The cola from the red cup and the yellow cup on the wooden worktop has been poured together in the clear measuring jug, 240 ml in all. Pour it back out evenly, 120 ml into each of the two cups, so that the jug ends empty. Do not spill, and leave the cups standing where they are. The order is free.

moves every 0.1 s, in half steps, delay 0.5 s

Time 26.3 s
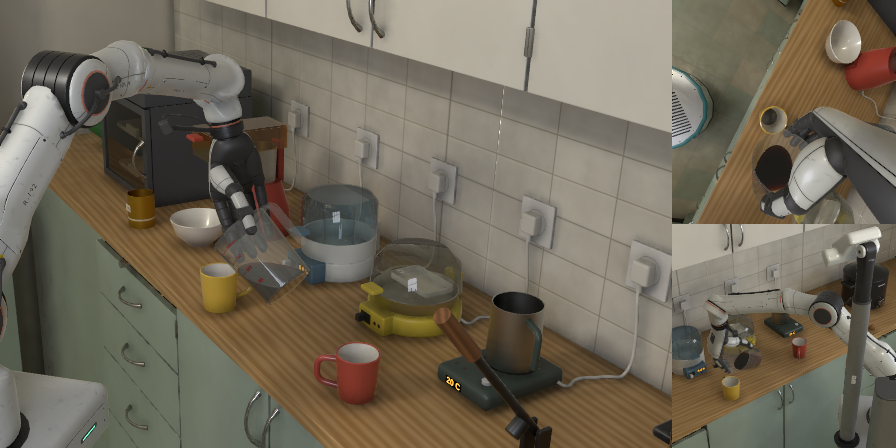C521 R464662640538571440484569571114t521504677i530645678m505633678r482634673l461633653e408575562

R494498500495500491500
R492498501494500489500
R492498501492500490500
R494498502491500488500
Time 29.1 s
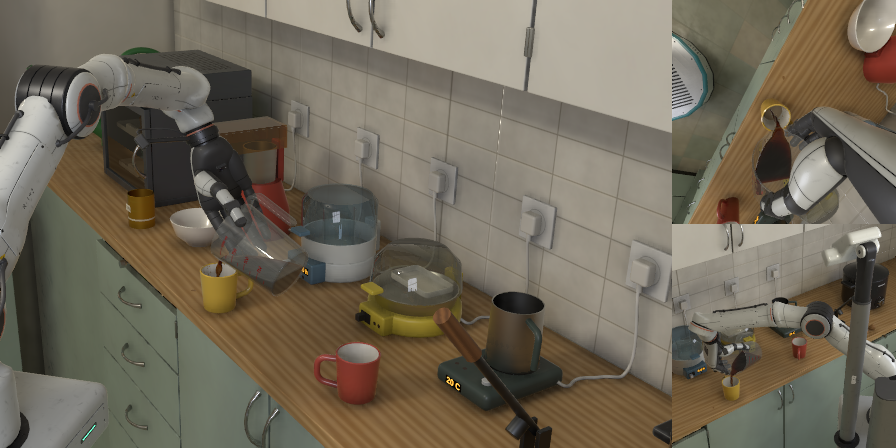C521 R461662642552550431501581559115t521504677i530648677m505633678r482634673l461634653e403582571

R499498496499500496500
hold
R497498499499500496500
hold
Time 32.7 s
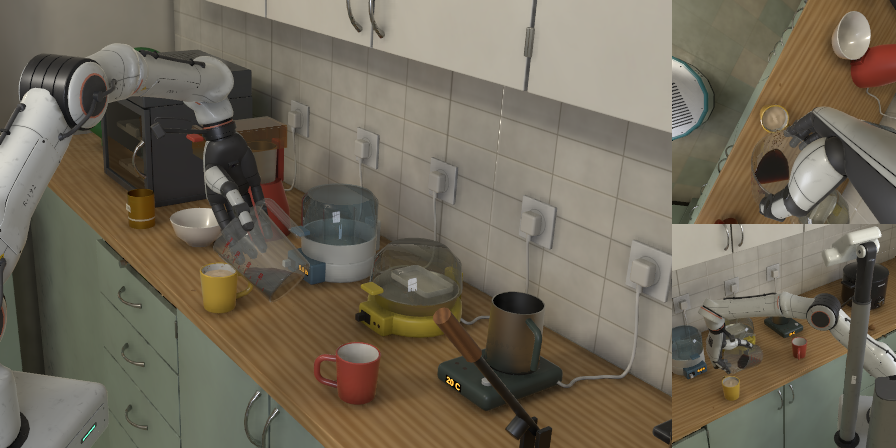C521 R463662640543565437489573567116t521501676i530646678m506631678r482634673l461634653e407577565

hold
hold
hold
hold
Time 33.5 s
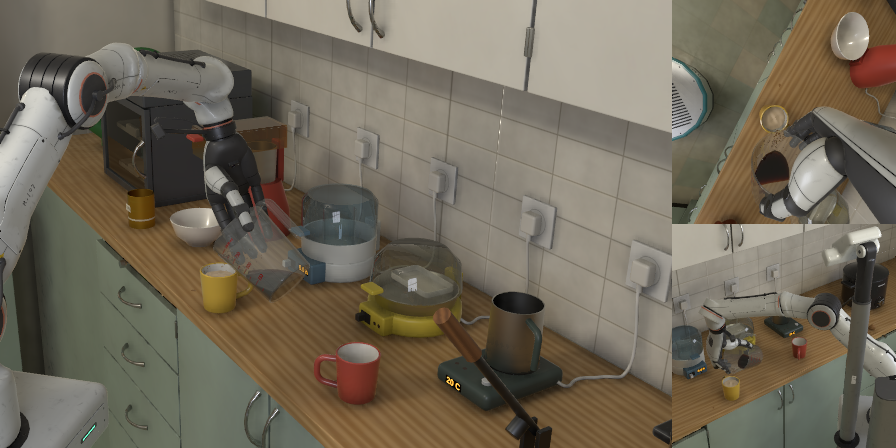C521 R463662640543565437489572568116t521501676i530646678m506631678r482634673l461634653e406576564

hold
hold
hold
hold
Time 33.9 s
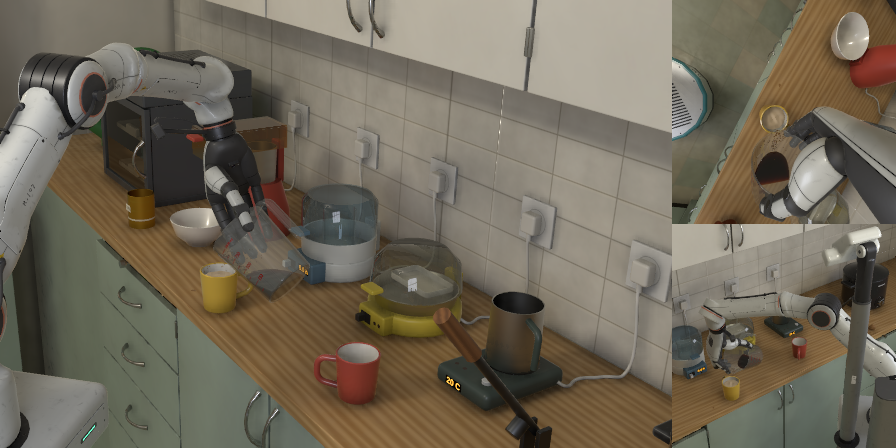C521 R463662640543565437489572568116t521501676i530646678m506631678r482634673l461634653e406576564

hold
hold
hold
hold
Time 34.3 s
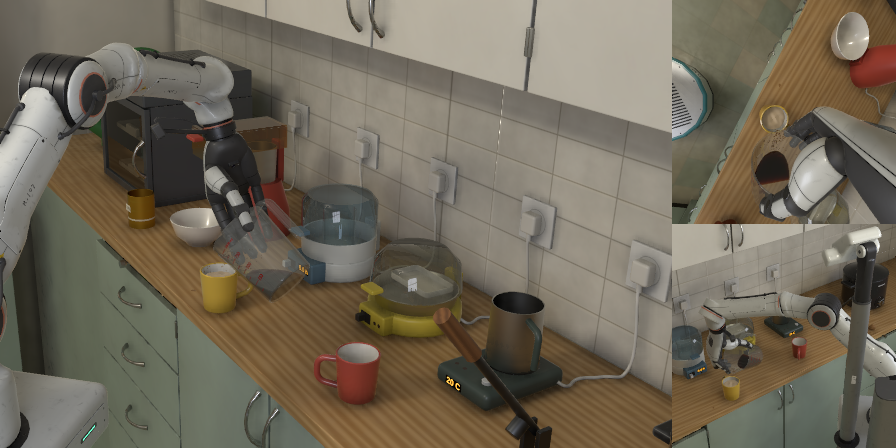C521 R463662640543565437489572568116t521501676i530646678m506631678r482634673l461634653e406576564

hold
hold
hold
hold
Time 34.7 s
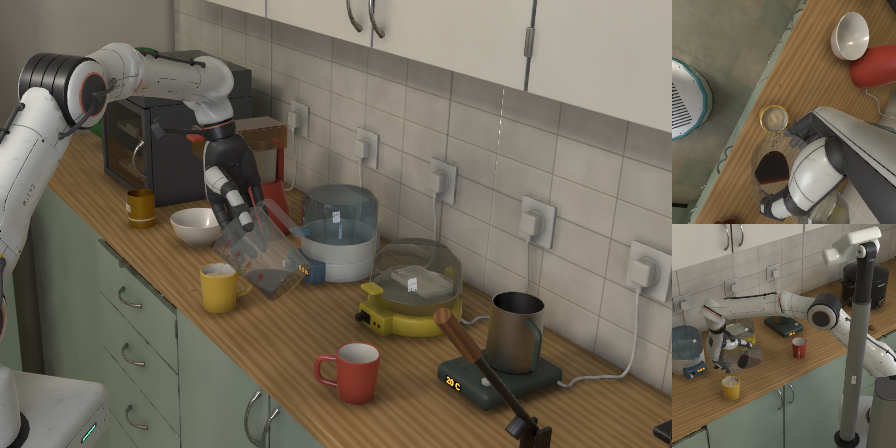C521 R463662640543565437489572568116t521501676i530646678m506631678r482634673l461634653e406576564

hold
hold
R500496496
R505490490
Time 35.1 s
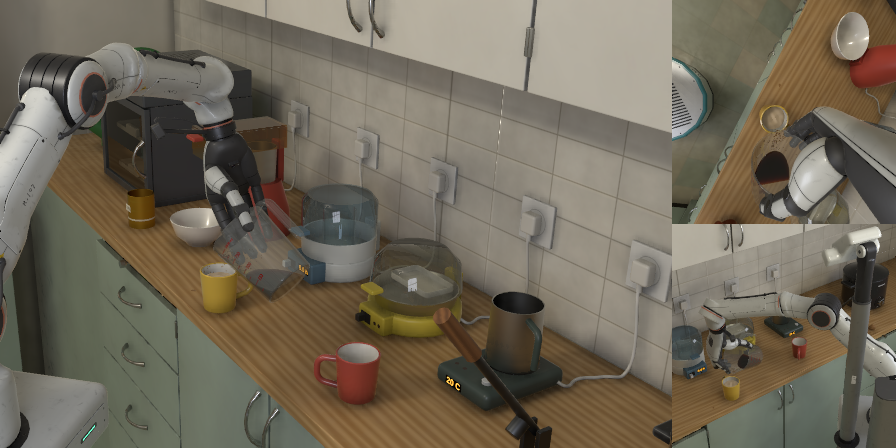C521 R463662640543565437489572568116t521501676i530646678m506631678r482634673l461634653e406576564

R513484483
R521482471
R532480458
R542480446
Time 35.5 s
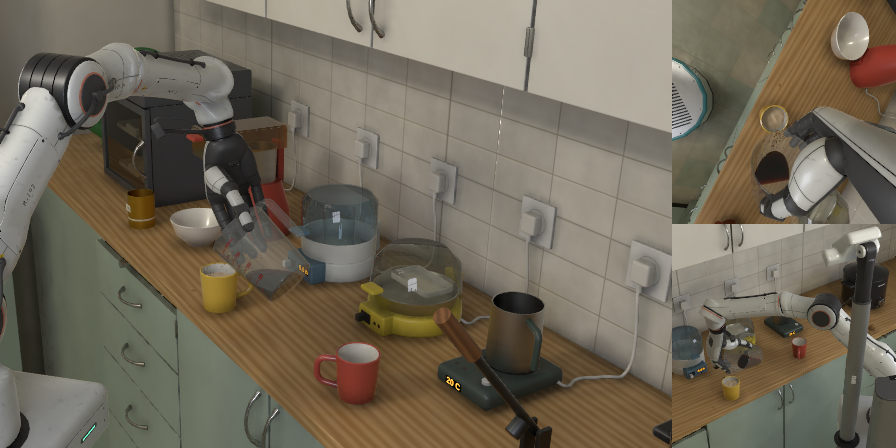C521 R463662640543565437489572568116t521501676i530646678m506631678r482634673l461634653e406576564

R549478437
R553478431
R558478427
R560480425497502499500
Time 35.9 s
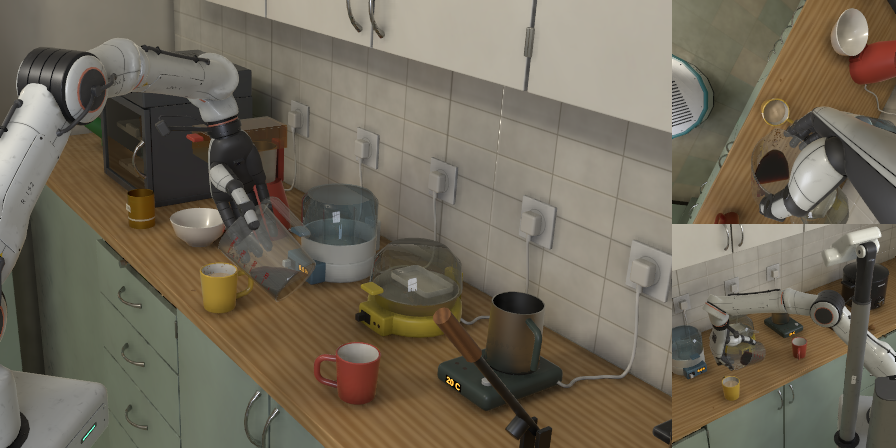C521 R468659634543565437489572568116t521501676i530646678m506631678r482634673l461634653e407572560

R560482425
R560482425
R560482425
R560484425
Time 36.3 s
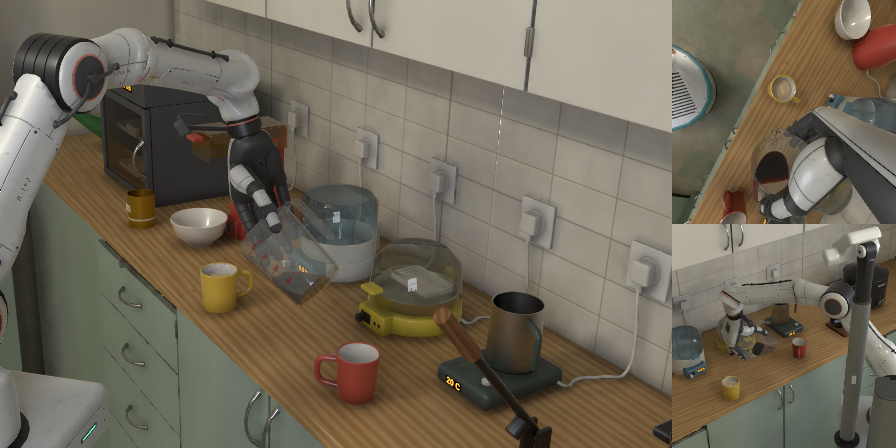C521 R480655620543566438488572568116t521501676i530646678m506631678r482634673l461634653e410566551

R558488425
R558490425497500497500
R558492425
R558496425496500495500
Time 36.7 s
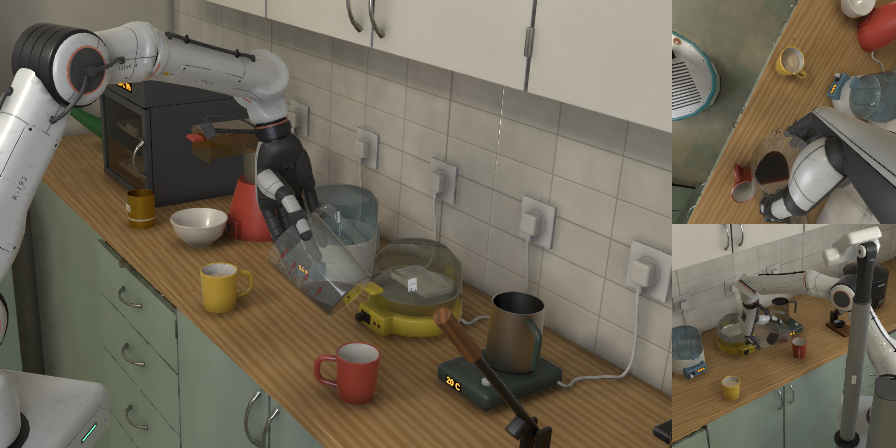C521 R493651604542565437489572568116t521501676i530646678m506631678r482634673l461634653e413562542

R560500425
R558504427
R558510427496500495500
R550522434
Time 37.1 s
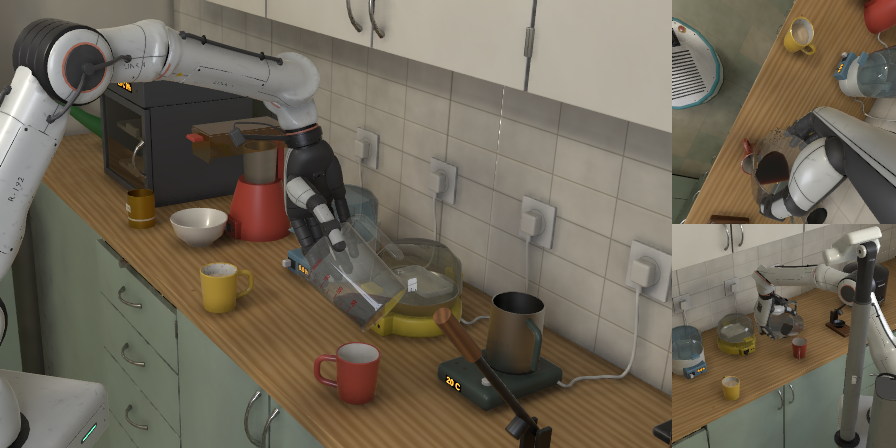C521 R506650587542565437489573568116t521501676i530646678m506631678r482634673l461634653e415560536

R541530444t502534500i499484504
R528538460499498496500
R517538477
R507530489
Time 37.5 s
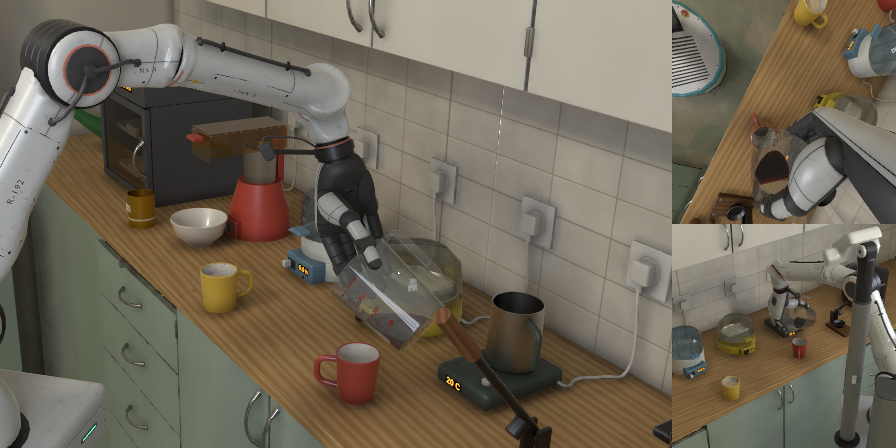C521 R520651571543563436491574566116t521501676i530646678m506631678r482634673l461634653e419560531

R500522496
R497510499499500498500
hold
hold
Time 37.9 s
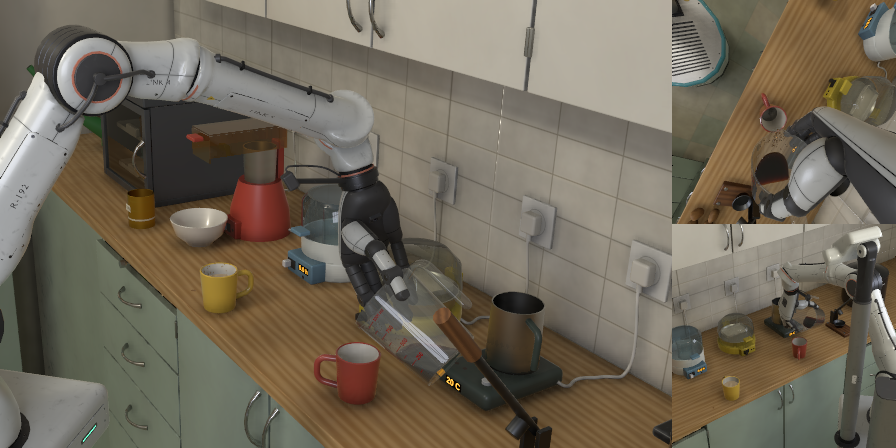C521 R528660562544562435491575566116t521502676i530646678m506631678r482634673l461634653e424562530

hold
hold
hold
hold
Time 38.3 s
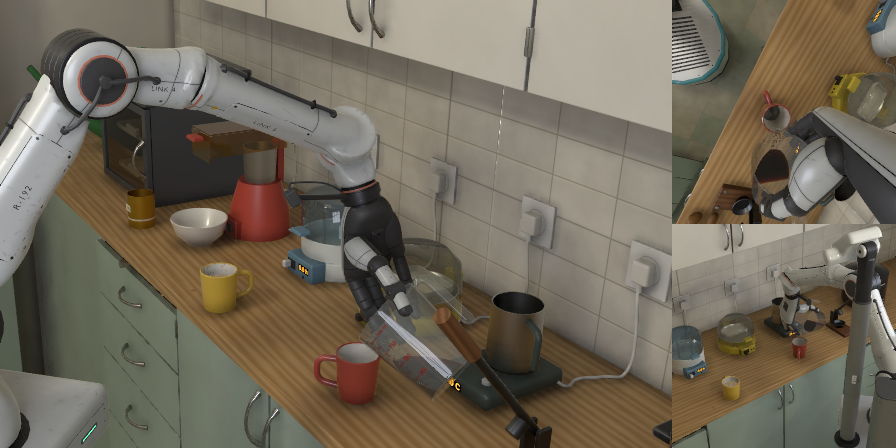C521 R528663562545562435492575565116t521502676i530646678m506631678r482634673l461634653e425563530

hold
hold
hold
hold
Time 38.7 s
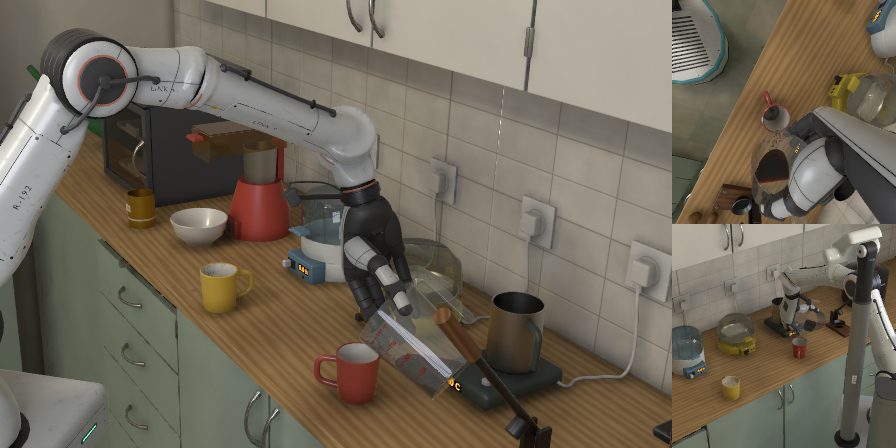C521 R528663562545562435492575566116t521502676i530646678m506631678r482634673l461634653e424562530

hold
hold
hold
hold
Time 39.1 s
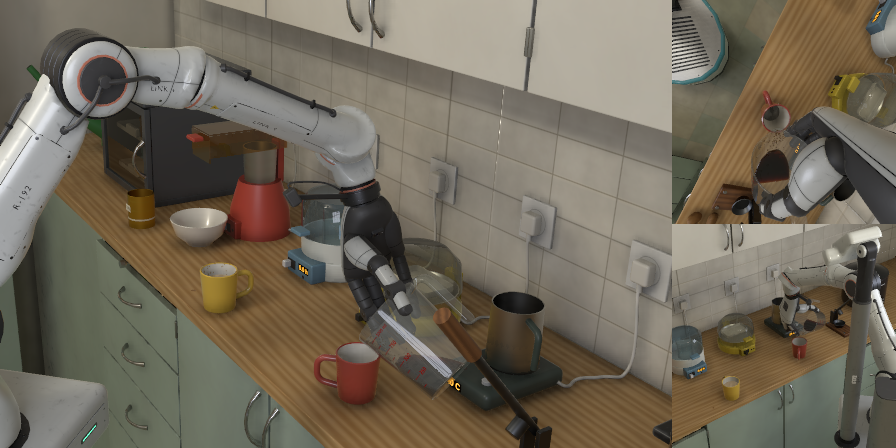C521 R528663562545562435492575566116t521502676i530646678m506631678r482634673l461634653e424562530

hold
hold
hold
hold
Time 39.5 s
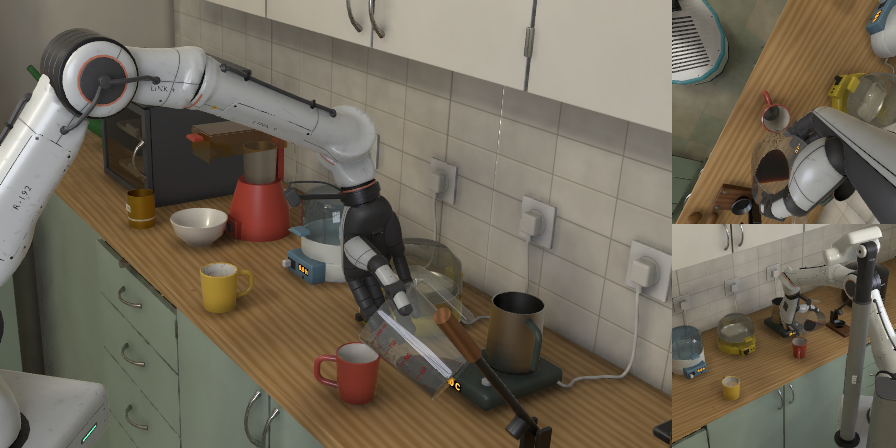C521 R528663562545562435492575566116t521502676i530646678m506631678r482634673l461634653e424562530

hold
hold
hold
hold
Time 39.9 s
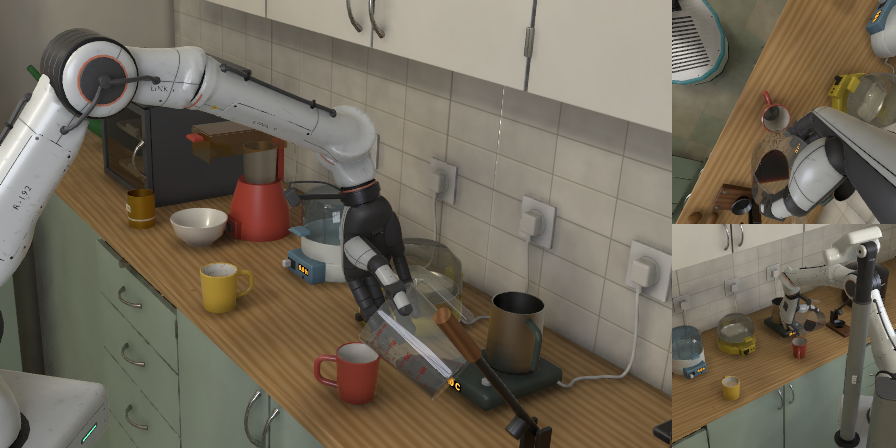C521 R528663562545562435492575566116t521502676i530646678m506631678r482634673l461634653e424562530

hold
hold
hold
R496496500499500496500
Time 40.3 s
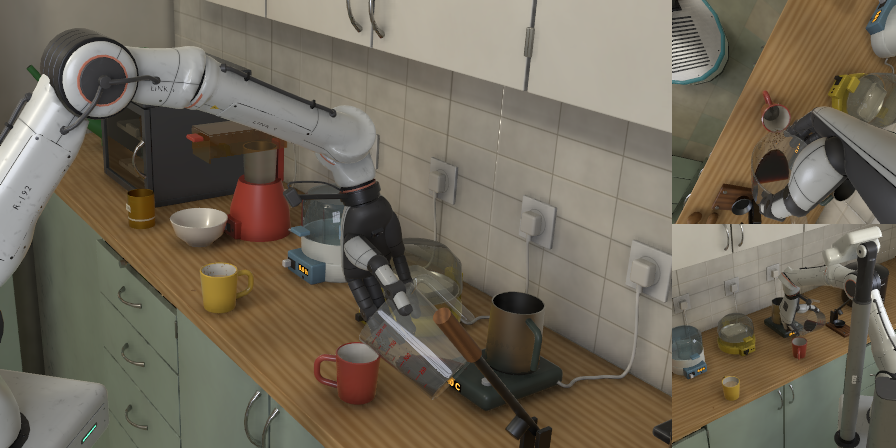C521 R528663562545562435492575566116t521502676i530646678m506631678r482634673l461634653e424562530

R496496500496500495500
R492496503495500493500
R492496503495500491500
R492494503494500489500
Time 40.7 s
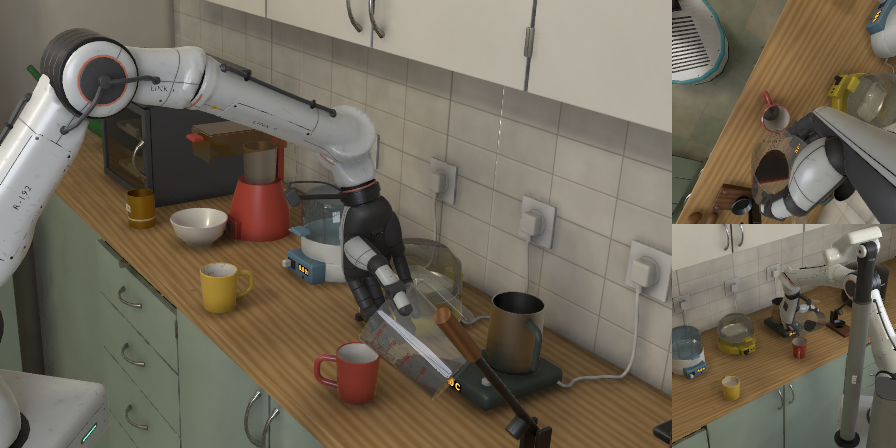C521 R528663562545562435492575566116t521502676i530646678m506631678r482634673l461634653e424562530

R491494505492498490500
R491496505492498490500
R491496503491500488500
R492496503493500488500
